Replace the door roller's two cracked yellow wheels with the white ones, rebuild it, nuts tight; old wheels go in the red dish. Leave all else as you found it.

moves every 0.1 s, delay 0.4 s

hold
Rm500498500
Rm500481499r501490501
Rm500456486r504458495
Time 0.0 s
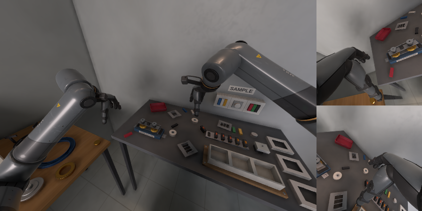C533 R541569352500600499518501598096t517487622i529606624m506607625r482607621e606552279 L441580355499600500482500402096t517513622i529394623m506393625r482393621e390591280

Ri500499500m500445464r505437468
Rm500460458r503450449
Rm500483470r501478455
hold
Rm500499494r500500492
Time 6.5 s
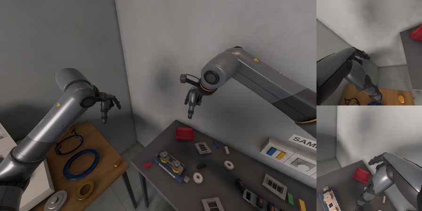C533 R532572349478597495520509598071t517487622i529605624m506544575r487540567e606553278 L441579355499600500482500402071t517513622i529395624m506456575r487460567e390591281

R463496484481512535500e505511495
R464492485477515538500e504512495
R467486487472518540500e503513495
R472481490467520541500e505513493
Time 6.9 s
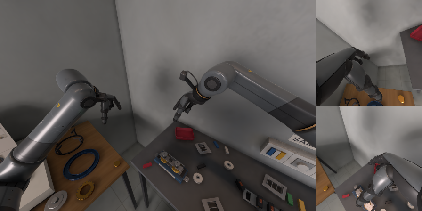C533 R517574344444582487522530593071t517487622i529605624m506544575r487540567e607557278 L441580355499600500482500402071t517513622i529395624m506456575r487460567e390591280

R479478496461522542500e505514493
R487477505456524543500e505516492
R495478513451524543500e504516492
R504482521446525544500e504516491
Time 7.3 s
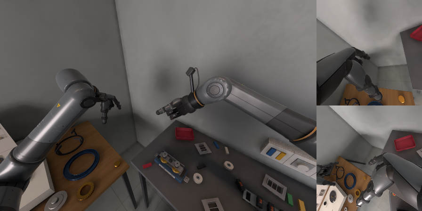C533 R501568338407532484513571569071t517487622i529605624m506544575r487540567e609562276 L441581355499600500482500402071t517513622i529395624m506456575r487460567e390592280

R512489529442526545500e503518491
R518498535439526546500e502518492
R522508539438526547500e500519494
R523516539440525546500e498521495
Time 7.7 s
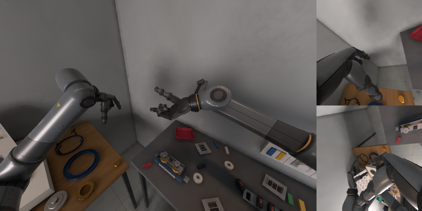C533 R496556342407470521471595509071t517487622i529605624m506544575r487540567e611568273 L441580355499600500482500402071t517513622i529395624m506456575r487460567e390591280

R521523533445525544500
R516526526452524539500
R511527518457522534500
R506527511461522530500e487519505
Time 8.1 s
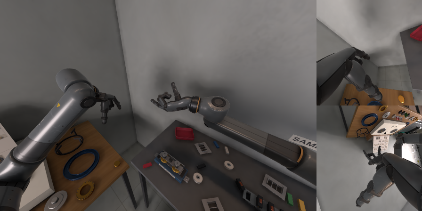C533 R507558362460476588410526466071t517487622i529605624m506544575r487540567e611577269 L441580355499600500482500402071t517513622i529395624m506456575r487460567e390591280

R502528504464521526500e485522505
R499529497467519523500e484520506
R497529491469518519500e485517506
R495529486470517516500
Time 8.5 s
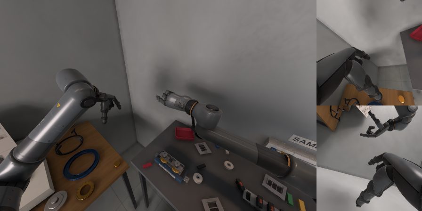C533 R513570371490523597406467497071t517487622i529605624m506544575r487540567e609582270 L441580355499600500482500402071t517513622i529395624m506456575r487460567e390591280

R494529481471516514500
R494528477472514511500
R494525475474513509500e485512504
R494523474476512507500e485513503
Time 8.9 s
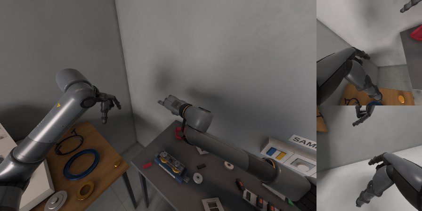C533 R513586367500570572429450549071t517487622i529605624m506544575r487540567e600592273 L441580355499600500482500402071t517513622i529395624m506456575r487460567e390591280

R494521473478510504500e487510503
R495518473480509503500e488508503
R496514475482508502500e489507503
R497511477485506501500e491505503
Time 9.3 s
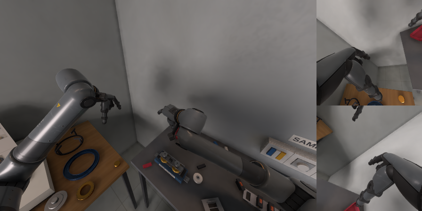C533 R510597357499590543446463576071t517487622i529605624m506544575r487540567e596596274 L441580355499600500482500402071t517513622i529395624m506456575r487460567e390591280

R497509480487505500500e492504502
R498507483490504499500e493504502
R499505487492503499500
R500503490494502500500
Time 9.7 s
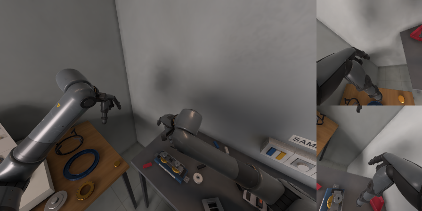C533 R508605343499599514459487590071t517487622i529605624m506544575r487540567e590600275 L441580355499600500482500402071t517513622i529395624m506456575r487460567e390591280

R500501494497501500500
hold
hold
hold
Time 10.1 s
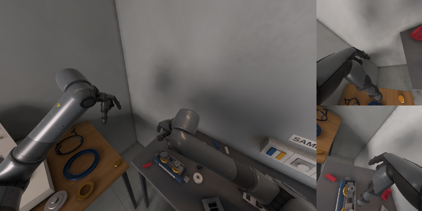C533 R507607337500600502464498593071t517487622i529605624m506544575r487540567e588601276 L441580355499600500482500402071t517513622i529395624m506456575r487460567e390591280

R500511500t500505501i499490501 L505506497500506500500t500495501i499510501
R500523500t500510502i499485502 L510513493500513500500t500490502i499515501
R500535500t500511501i499485501 L513516491500516500500t500489501i499515496
R501541500t500512500i499487500 L514516491500517500500t500489499i499513489
R500538500t500512500i499489500 L515517491500518499500t500489494i499513486
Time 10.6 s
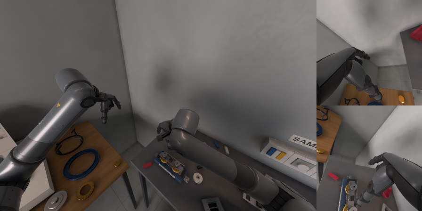C533 R507608336500600500464500593071t517487622i529605624m506544575r487540567e588602276 L441580355499600500482500402071t517513622i529395624m506456575r487460567e390591280

R500528500500500500500t500512500i499489500 L514517491500518499500t500487487i499511490
R500515500t500513500i499489500 L514517491500517500500t500488486i499510495
Rt500511500i500495500 L514518491500517500500t500490490i499509498
Rt500509500i500496500 L514518491500518499500t500490495
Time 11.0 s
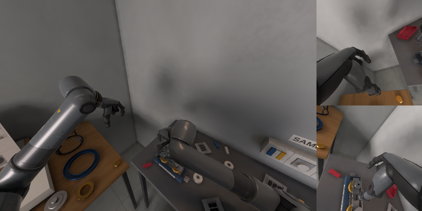C533 R507621336500600500464500593049t517500624i527587625m506544575r487540567e589606270 L446586351499600500461500408048t517500623i527415620m506456575r487460567e390596277

Rt501510499i499485497m500500499r500501499 L514517491500518499500t500492499i500501500
Rt500498500i500498500m500499500r500501500 L514517491500517500500t500493498i499509497m500500498r500500499
Rt499500500 L514518491500517500500t500502500i500501500m500500499r500500499
R500500500m500500501r500500501 L514517491500518500500t500499500r500501500
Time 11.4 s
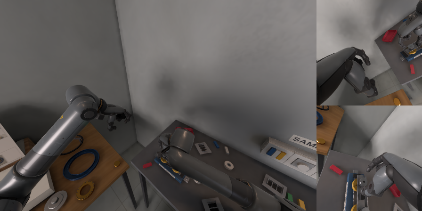C533 R507629336500600500464500593026t517516624i526574625m506544575r487540567e589609267 L453595347499600500435500424023t517483608i526430609m506456575r487460567e391601273

L514517491500518500500t501495499i500503499r500500499
Rt500501500 L514517491500517499500t502483494i499515492m500500497r500500497
L515517491500517499500t500499500i500500501m500500501r500500501
L514516492500513500500i501492503r500500502
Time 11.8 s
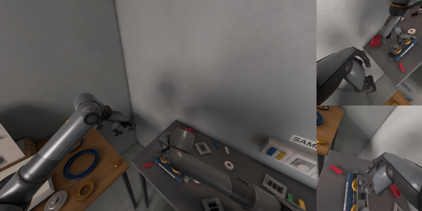C533 R507629336500600500464500593021t517519623i526570625m506543575r487541566e589609267 L458602344500600500419500441014t517476607i526436608m506456574r487460566e392603272

L512514493500509500500t499508503r500500502
L507509495
hold
L500500500500500500500
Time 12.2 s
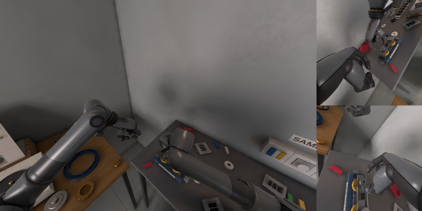C533 R507629336500600500464500593021t517520623i526572625m506544575r487541567e589609267 L465610340500600500407500464001t518467604i525443605m506456573r487460565e394605271

L499499500
R501501500
R503507500
R505514500
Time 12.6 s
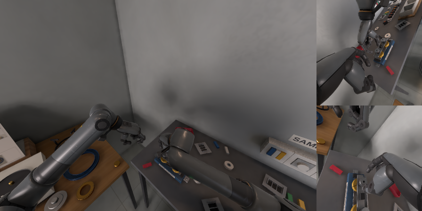C533 R507629336500600500464500593021t517520623i526572625m506544575r487541567e589609267 L468614338500600500404500472014t517475607i526432609m506456575r487460567e395606271

R505514500
R502511500
R500508500
R499506500
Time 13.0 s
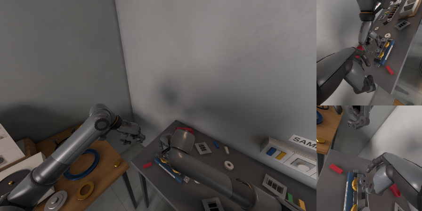C533 R508631336500600500464500593021t517520623i526572625m506544575r487541567e590609267 L468614338500600500404500472014t517475607i526432609m506456575r487460567e395606271

R500504500 L500500500
hold
hold
hold
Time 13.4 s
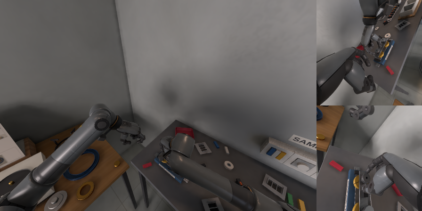C533 R509636336500600500464500593021t517520623i526572625m506544575r487541567e591610264 L468614338500600500404500472014t517475607i526432609m506456575r487460567e395606271

Rt500505500i499494500
hold
Ri499494500
Rt500504500i499494500
Rt500504500i500499500
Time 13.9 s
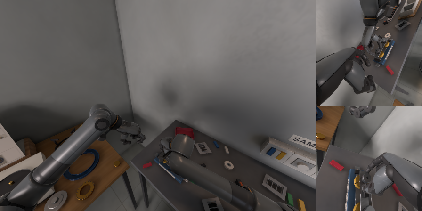C533 R509636336500600500464500593020t517521623i526572625m506544575r487541567e590611264 L468614338500600500404500472014t517475607i526432609m506456575r487460567e395606271

Rt500499500i500497499
Rt501511497i499485495m500500498r500500498
Rt503524492i498474489m500500497r500500497
Rt504532488i497467484m500500497r500500497
Rm500500497r500500497
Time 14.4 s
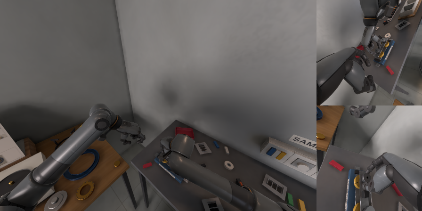C533 R509636336500600500464500593011t517527623i525564625m506544574r487541566e591611264 L468614338500600500404500472014t517475607i526432609m506456575r487460567e395606271

R500499500500492500500t504531488m500500497r500500497
R500499500500479500500m500500497r500500497
R500499500500470500500m500500497r500500497
R500499500500467500500
R500499500500466500500t506531488m500500497r500501497
R500499501500466500500
R500499501500474500500t509530488m500500497r500501498
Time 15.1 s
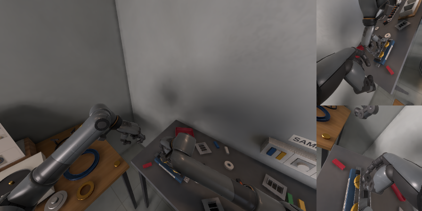C533 R509636336500600500451500587009t515528623i525563625m506544570r487541561e593609264 L468614338500600500404500472014t517475607i526432609m506456575r487460567e395606271

R501499501500488500500
hold
Rt510531488m500501499r500501499
R501499501500500500500
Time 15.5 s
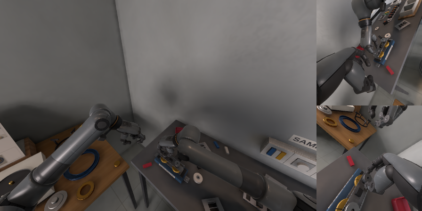C533 R508637336500600500415500553008t512528623i525563625m506544566r487541558e598600269 L468614338500600500404500472014t517475607i526432609m506456575r487460567e395606271

hold
hold
Rt505516496i498483494
R501498501500501500500t499500500i500499500
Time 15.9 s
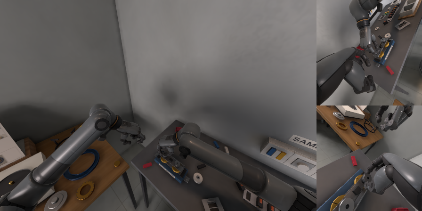C533 R508636336500600500410500544009t513528623i525563625m506545564r486543556e598598270 L468614338500600500404500472014t517475607i526432609m506456575r487460567e395606271

R503495506500508500500t500499500i500501500
R508493511500516500500t500499500i500501500
R518495505500519500500t500498499i500501499
R523499496500519500500t500497500i500502500
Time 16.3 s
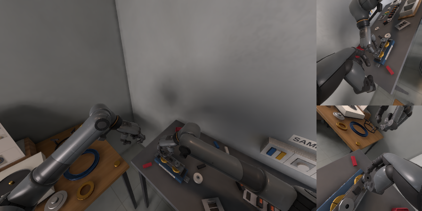C533 R508636337500600500410500544011t513527623i525564625m506545564r486543556e598598270 L468614338500600500404500472014t517475607i526432609m506456575r487460567e395606271

R506500490500516500500t502495500i501505499m500499505r500498504
R485501487500512500500t503496501m500500506r500497506
R482501479500506499500t503498501i501504500m500500506r500498507
R487502474m500500506r500500506
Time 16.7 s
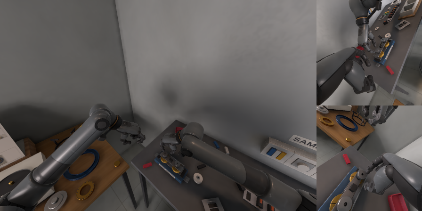C533 R513634339500600500422500563014t513526623i525567625m506545564r486543556e600599267 L468614338500600500404500472014t517475607i526432609m506456575r487460567e395606271

R479504494r500500504
R470503518i500499500m500499503
R488500522i500498500m500500502r500500501
R512500516m500500501r500500501
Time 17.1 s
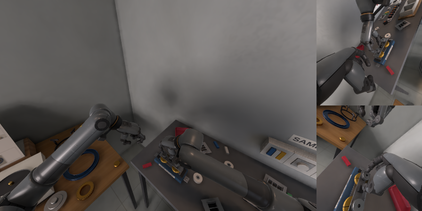C533 R510633332500600501433499574020t516522624i526573624m506545570r487540563e599603264 L468614338500600500404500472014t517475607i526432609m506456575r487460567e395606271

R518500519
R515501524t495504499
R523503506t496506499
R531504484t497504499e529496474 L500502503
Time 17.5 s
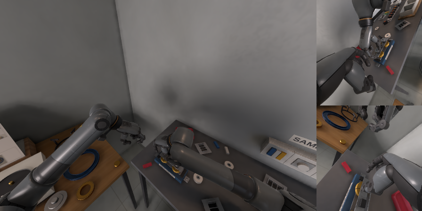C533 R504634337501600499432501574021t520520624i526571625m506544574r487540566e593604269 L468614338500600500404500472014t517475607i526432609m506456575r487460567e395606271

R511500478t500501500
R487498482t501499500
R483499480 L499499499
R487502476i500495499
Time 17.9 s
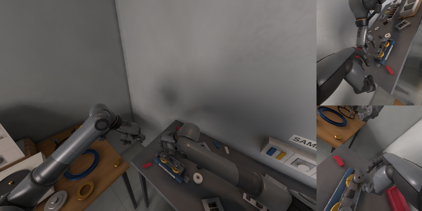C534 R514635339501600500432501574018t516523623i526571625m506544575r487540567e600601264 L468614337500600500404500472014t517475607i526432609m506456575r487460567e395606270

R479503495
R471502518499500500500i499496500
R489500522i500500501
R512500515
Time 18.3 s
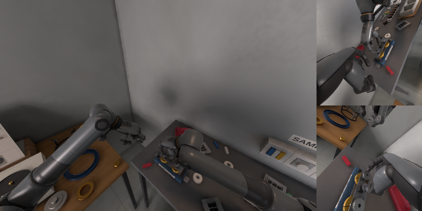C533 R510634332500600501433499574020t516522623i526574625m506544575r487540567e599603264 L468614338500600500404500472014t517475607i526432609m506456575r487460567e395606271

R517500519i500501500
R514502524t495503500
R523504506t496504500 L502501502
R532504484
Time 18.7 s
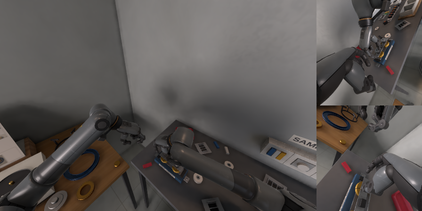C533 R505634337500600499432501574021t521519624i526570625m506544575r487540567e595603269 L468614338500600500404500472014t517475607i526432609m506456575r487460567e395606271

R513500478t500501500
R487498483
R482500480t501499500
R486502475
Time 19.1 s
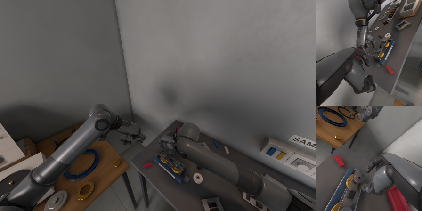C533 R513635340501600499433501574018t516522623i526570625m506544575r487540567e596602268 L468614338500600500404500472014t517475607i526432609m506456575r487460567e395606270

R480503494i499494499
R472500518i499494499
R489500522i500499500
R512500516
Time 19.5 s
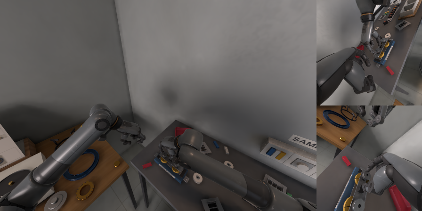C533 R510634332500600500433500574021t516523623i526575625m506544575r487540567e599604264 L468614338500600500404500472014t517475607i526432609m506456575r487460567e395606271

R517500519
R514501524t495504500i500501500
R523503508t495508499
R530503485t497508499
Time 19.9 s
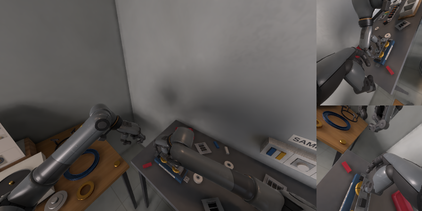C533 R504634337500600499432501574020t520520624i526570625m506544575r487540567e593604269 L468614338500600500404500472014t517475607i526432609m506456575r487460567e395606271

R511500478t500502500
R487498482t501499500
R483499480
R487501476t501499500i499494499
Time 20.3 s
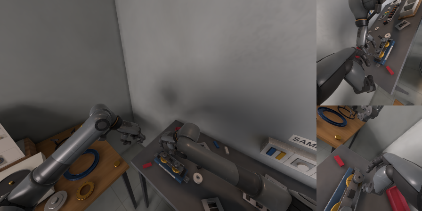C534 R514635339500600499433501574018t515523623i526571625m506544575r487540567e599602264 L468614337500600500404500472014t517475607i526432609m506456575r487460567e395606270

R480502495i499492499
R472500518i499493499
R489500522i500499500
R512500516i500501500e507492502
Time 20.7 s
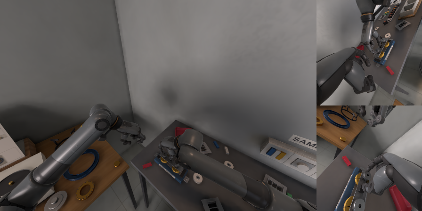C533 R510634332500600500433500574021t516522623i526576625m506544575r487540567e599604264 L468614338500600500404500472014t517475607i526432609m506456575r487460567e395606271

R517500519
R515501524t494504499i500501500
R523502508t495509499
R530503485t497508499
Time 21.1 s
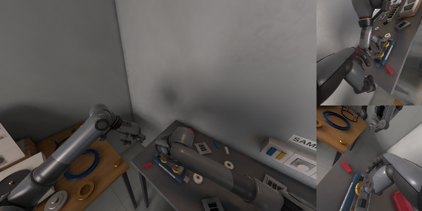C533 R505634337500600499432501574021t522519624i526569625m506544575r487540567e595604269 L468614338500600500404500472014t517475607i526432609m506456575r487460567e395606271

R511500478t500502500
R487498482
R483499480t502499500
R486501475
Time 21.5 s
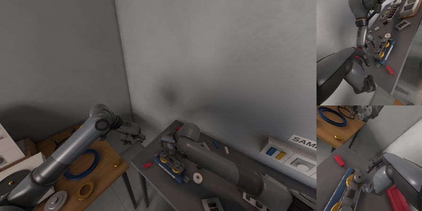C534 R513635340500600499433501574018t516522623i526570625m506544575r487540567e596602268 L468614338500600500404500472014t517475607i526432609m506456575r487460567e395606270

R480502494i499492499
R472500518i499493499
R489500522i500499500
R512500516
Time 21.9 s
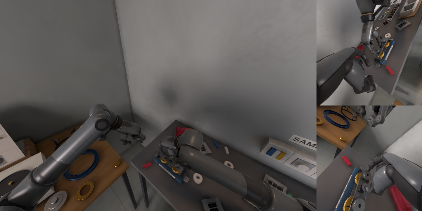C533 R510634332500600500433500574021t516523623i526576625m506544575r487540567e599603264 L468614338500600500404500472014t517475607i526432609m506456575r487460567e395606271

R517500520t498501500
R515501525t494503500i500501500
R523502508t494509499
R529503484t497509499
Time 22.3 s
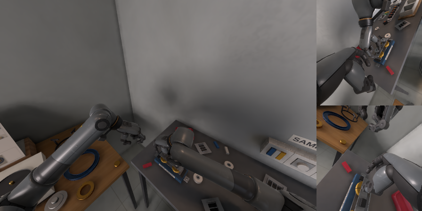C533 R504634337500600499432501574019t521521623i526569624m506544575r487540567e593604269 L468614338500600500404500472014t517475607i526432609m506456575r487460567e395606271

R511500478t500503500
R487498482t502500500
R483499480t502498500
R487500476
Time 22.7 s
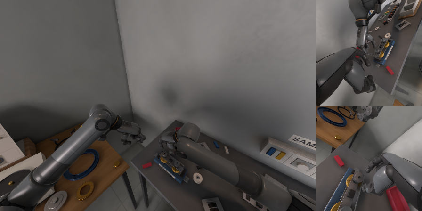C534 R514635338500600499433501574018t515523623i526570625m506544575r487540567e599602264 L468614337500600500404500472014t517475607i526432609m506456575r487460567e395606270

R480501494i499492499
R471500517i499493499
R489500522i500499500
R513500516
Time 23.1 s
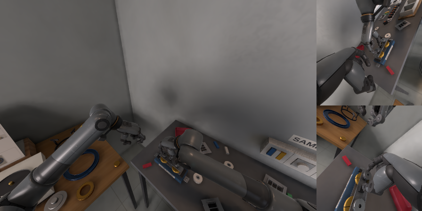C533 R510635331500600500433500574020t517522623i526575625m506544575r487540567e599605262 L468614338500600500404500472014t517475607i526432609m506456575r487460567e395606271

R517500520t498501500
R512500525
R509500511t496510499i500501500
R509502490t499509499
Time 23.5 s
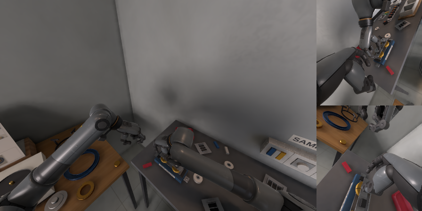C533 R504635337500600499432501574020t521520623i526569624m506544575r487540567e593605269 L468614338500600500404500472014t517475607i526432609m506456575r487460567e395606271

R504502481t500503500
R497500484t501500500 L500498497
R497501492
Rt501499500
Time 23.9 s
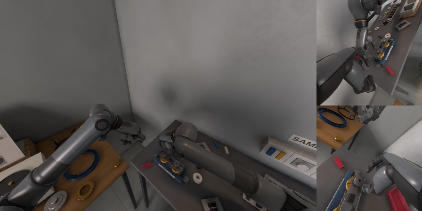C534 R509635340500600499432501574018t516523623i526570625m506544575r487540567e596603267 L468614337500600500404500472014t517475607i526432609m506456575r487460567e395606270

hold
hold
Rt500501500i500498500
R500500499t500504500i500496500
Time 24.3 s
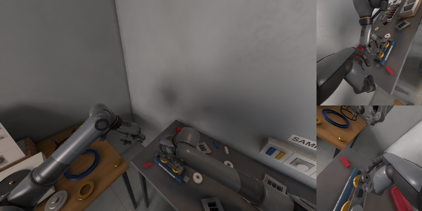C533 R508635337500600500433500574018t517523623i526571625m506544575r487540567e596604266 L468614338500600500404500472014t517475607i526432609m506456575r487460567e394606271

hold
R500501500t500503500i500496500
Rt500498500i500496500
Rt501500500i500499500
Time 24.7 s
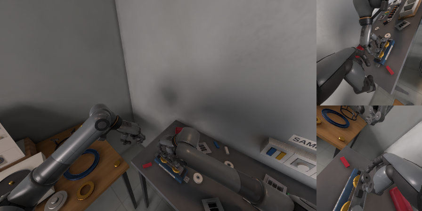C533 R509635337500600500432500574017t517523623i526570625m506544575r487540567e596604266 L468614338500600500404500472014t517475607i526432609m506456575r487460567e395606271

Rt501509498i499493498m500500499r500500499
R500500500500499500500t502519496i499486495m500500497r500500497
R500500500500493500500t501514497i499489497
R500499501500488500500t501510498i499491498m500500497r500500497e506490505
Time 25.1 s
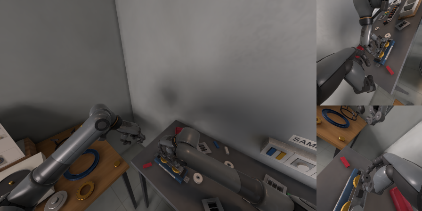C533 R509635337500600500432500574015t517524623i525566625m506544575r487540567e596604266 L468614338500600500404500472014t517475607i526432609m506456575r487460567e395606271

R500498501500492500500m500500497r500500497
R500498500500497500500t502510498i499490497m500500497r500500497
R500497500t502512497i499488496m500500497r500500497
R500497500t502513497i499487496m500500497r500500497
